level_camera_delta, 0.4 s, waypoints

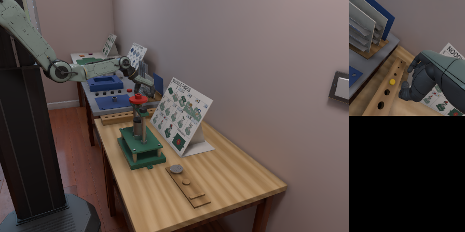R -162 511 1403, 3 100 0, 92 -3 39, 19, tips 23 29 129, 23 83 130, 7 52 89, -13 49 80. Base. Camera 1397, 1 40 91, 100 -3 0

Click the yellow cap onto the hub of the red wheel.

R500566516501500499499t500501500i499500500m500500500r500500500 B500500500
